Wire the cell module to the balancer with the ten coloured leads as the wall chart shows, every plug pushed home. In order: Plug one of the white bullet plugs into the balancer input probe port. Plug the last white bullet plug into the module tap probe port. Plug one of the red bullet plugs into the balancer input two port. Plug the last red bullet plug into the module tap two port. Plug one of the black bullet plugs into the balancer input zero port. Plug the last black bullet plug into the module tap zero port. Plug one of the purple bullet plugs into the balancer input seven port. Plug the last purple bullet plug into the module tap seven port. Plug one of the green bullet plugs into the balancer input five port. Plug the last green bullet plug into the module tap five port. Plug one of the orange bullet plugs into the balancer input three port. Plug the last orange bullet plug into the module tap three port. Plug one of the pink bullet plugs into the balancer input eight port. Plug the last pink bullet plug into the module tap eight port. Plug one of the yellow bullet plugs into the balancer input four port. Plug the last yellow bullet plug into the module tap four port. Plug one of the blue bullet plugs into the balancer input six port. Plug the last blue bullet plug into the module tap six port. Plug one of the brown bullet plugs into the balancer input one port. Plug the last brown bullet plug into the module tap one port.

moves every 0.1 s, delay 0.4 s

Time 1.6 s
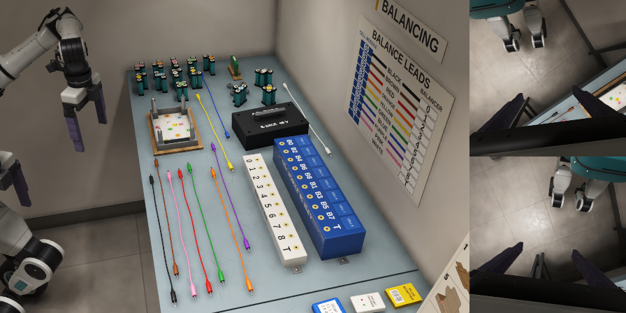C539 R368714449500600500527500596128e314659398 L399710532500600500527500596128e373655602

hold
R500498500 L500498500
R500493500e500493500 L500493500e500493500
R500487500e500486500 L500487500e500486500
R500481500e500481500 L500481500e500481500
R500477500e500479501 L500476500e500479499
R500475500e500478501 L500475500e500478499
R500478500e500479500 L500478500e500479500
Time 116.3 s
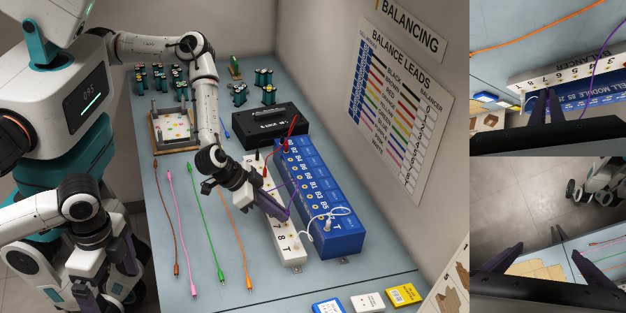C539 R445702388509600498526500596128e368652370 L534730470569572501499500600010e477645534

hold
hold
L501502501500500497500
L501505501500500495500e501508500
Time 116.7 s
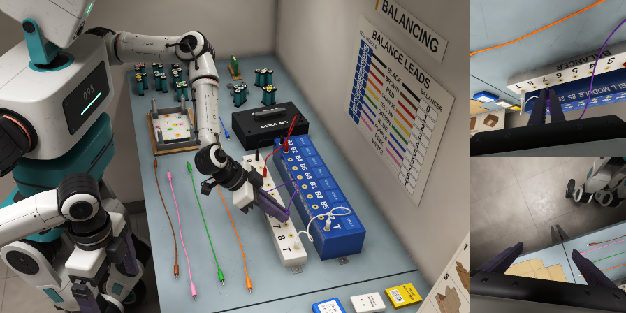C539 R445702388509600498526500596128e368652370 L534730470569572501499500600010e477645534

L500508501500500496500e502512500
L500508500500500497500e502512502
L500507500
L500506500
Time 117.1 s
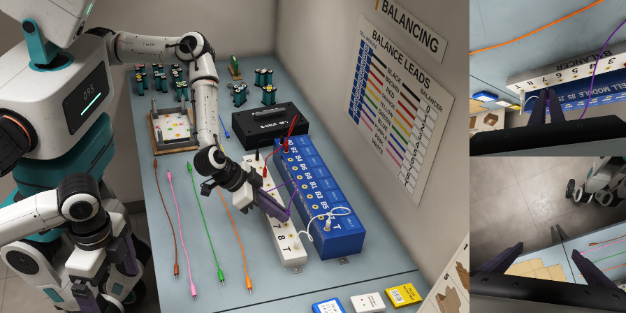C539 R445702388509600498526500596128e368652370 L535731470571570501499500600010e477645534

hold
L500505500
hold
hold
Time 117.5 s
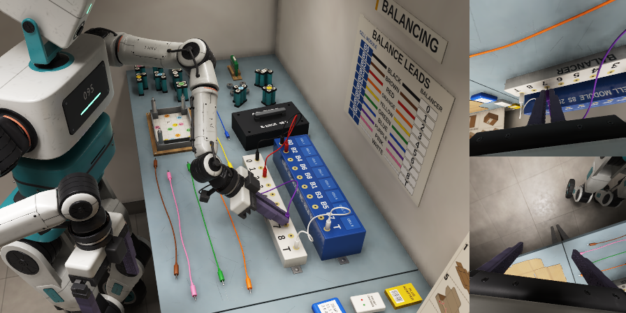C539 R444702388509600498526500596128e368652370 L535733470574567501498500600010e478650534

L500502500500500501500
L500500500500500500511
hold
hold
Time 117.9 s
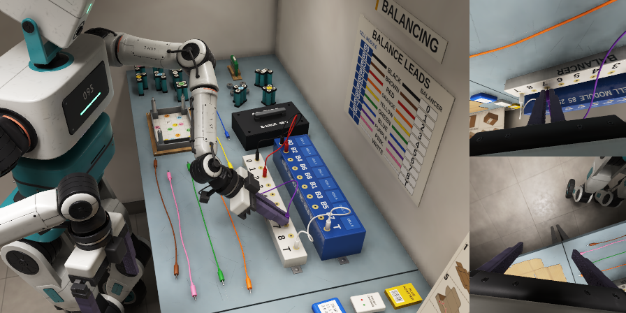C539 R444702388509600498526500596128e368652370 L535734470574567501498500600010e478650534

hold
hold
L501498500
L503496500
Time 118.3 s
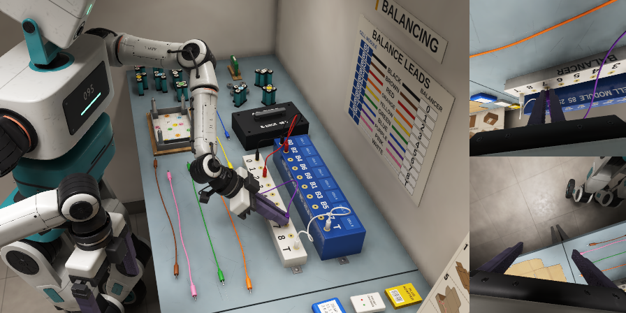C539 R445702388509600498526500596128e368652370 L535734470575567501498500600020e478650534

L504496501
L503497501
L502498500
hold
hold
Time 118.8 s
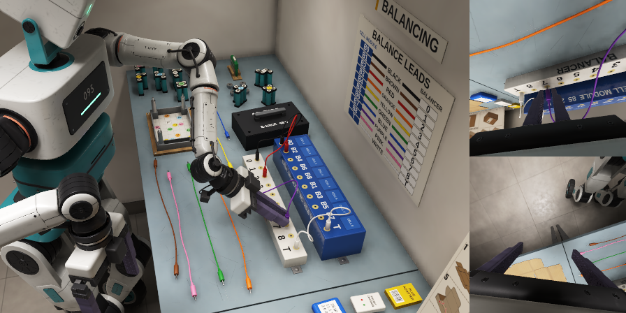C539 R445702388509600498526500596128e368652370 L535733470574567501498500600021e478650534

L500500500500500500479
hold
hold
hold
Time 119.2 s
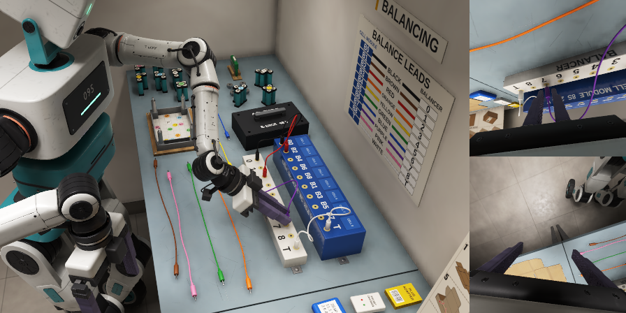C539 R445702388509600498526500596128e368652370 L536732470574567501498500600021e478650534

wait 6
L499505500
L499510500
L499516500
L499519500
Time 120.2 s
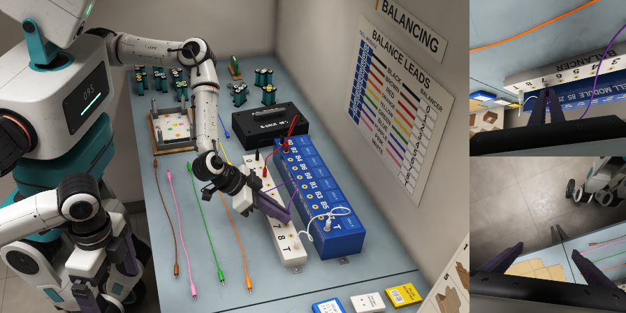C539 R445702388509600498526500596128e368652370 L536732470574567501498500600010e478650534

L498522500e502519501
L498521500e502518504
L498518500
L499514500
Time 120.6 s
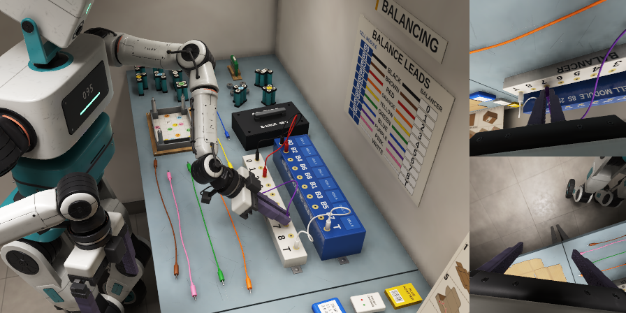C539 R444702388509600497526500596128e368651370 L536733470576565501498500600010e478651534

L499507500
L500501500
L500500500
hold
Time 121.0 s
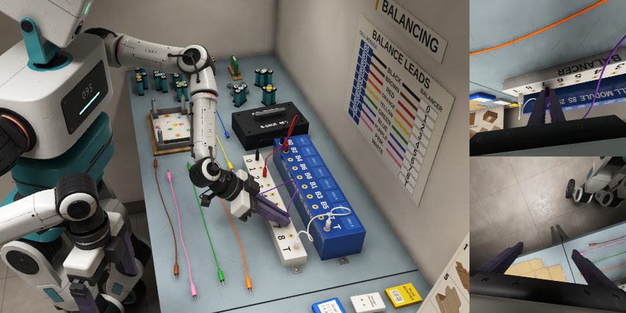C539 R444702388509600497526500596128e368652370 L536734470577564501498500600011e478655534

hold
hold
hold
L499499500500500500514
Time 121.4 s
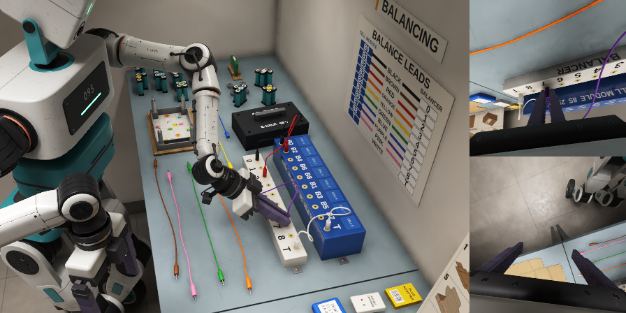C539 R445702388509600498526500596128e368652370 L536734470575566501498500600011e479654535

hold
hold
hold
hold
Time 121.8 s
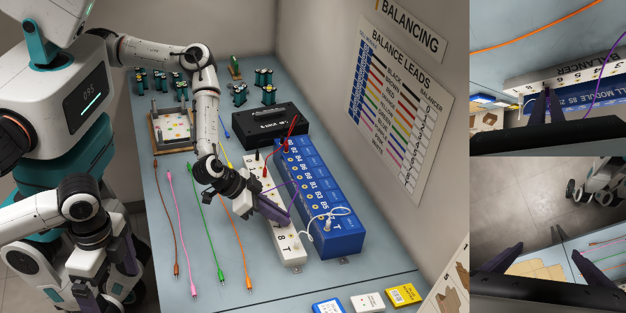C539 R445702388509600498526500596128e368651370 L536734470575567501498500600011e479654535

hold
L500500500
L496496500
L491491500
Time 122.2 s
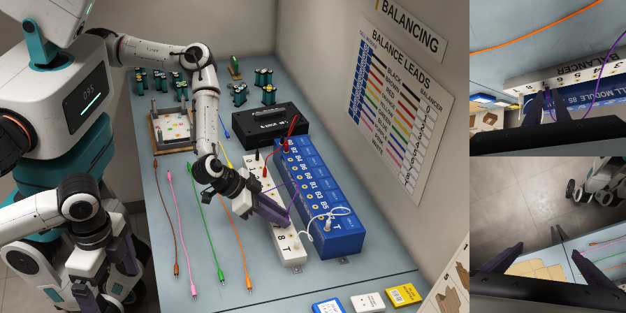C539 R445702388509600498526500596128e368651370 L536734470575566501498500600025e479654535

L485481500
L480474500500500501500e499478504
L479471504500502504500e500472512
L480473509500506507500
L481481517501512514500
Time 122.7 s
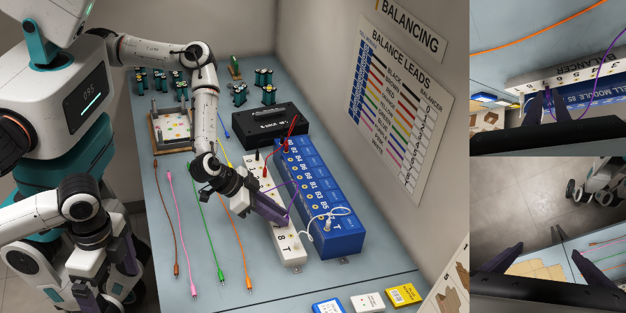C539 R445702388509600498526500596128e368651370 L534732470575566501499500600025e479652536

L481490524503517520503
L481494528505520524500
L481496530506522526505
L481497530508523526500
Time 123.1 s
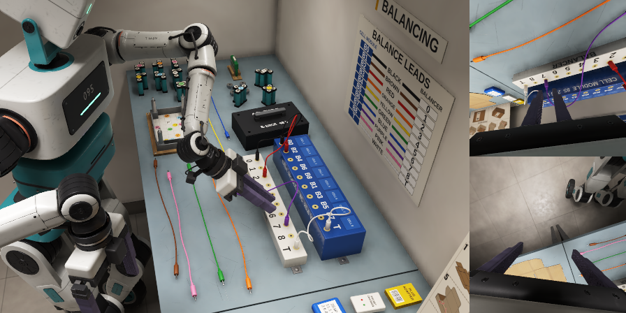C539 R444702388509600498526500596128e368652370 L525720472571570497503501600025e479641542

L481498531511523525500
L480501530513523524500
L480504530515523522500
L480508531517522521500
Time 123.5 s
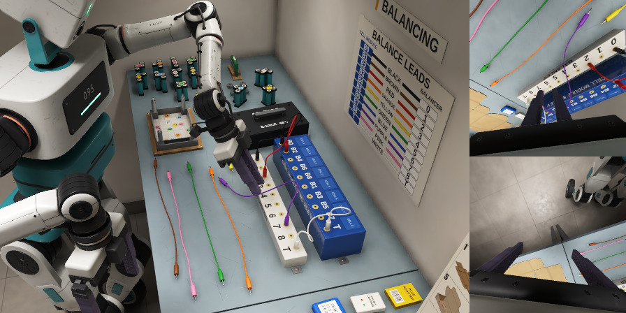C539 R445702388509600498526500596128e368652370 L516716484541590487532499595030e481637565

L481512531518522519500e503508477
L481514531520523517500
L481514531522523515500
L481515530522522513500
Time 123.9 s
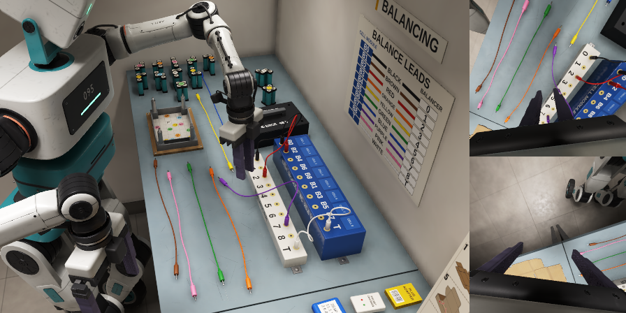C539 R445702388509600498526500596128e368652370 L508716498503600498563499577030e482640570

L483516528522520510500
L487519522518516507500
L491522514512511504500
L495519507506506502500
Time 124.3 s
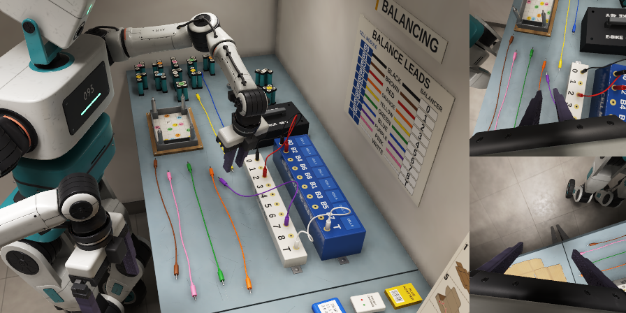C539 R445702388509600497526500596128e368652370 L499722512482593531586500551030e483644559

L499514502e499504494
L500507501e500501498
L500502500
hold
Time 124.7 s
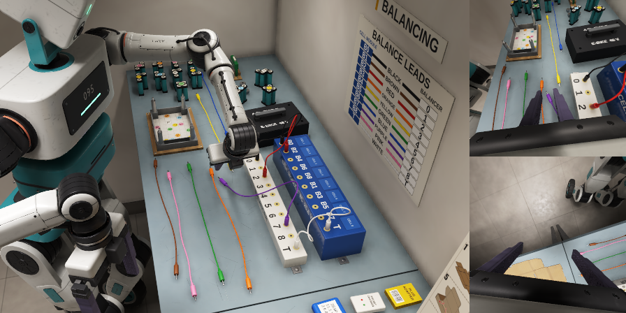C539 R445702388509600498526500596128e368652370 L494730521483579559596500528030e482652549

hold
hold
L501505499504503501508
L501512499507506502512
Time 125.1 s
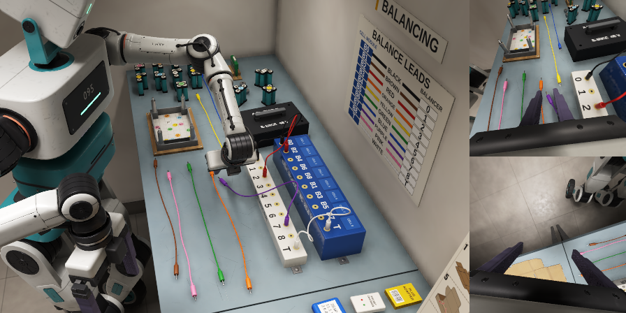C539 R445702388509600498526500596128e368651370 L493734522483578561596500526030e482653547

L501520499507506501500
L502524500505505500500
L501519500
L500511499500501500500
L500505500
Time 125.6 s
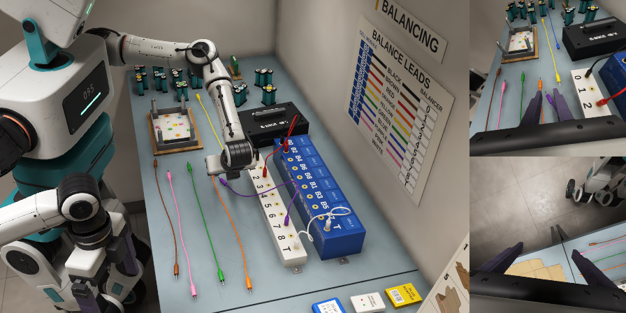C539 R445702388509600498526500596128e368651370 L493737522485574565598500522030e481656543

hold
L500502500500500500500
L500501500500500500460
hold
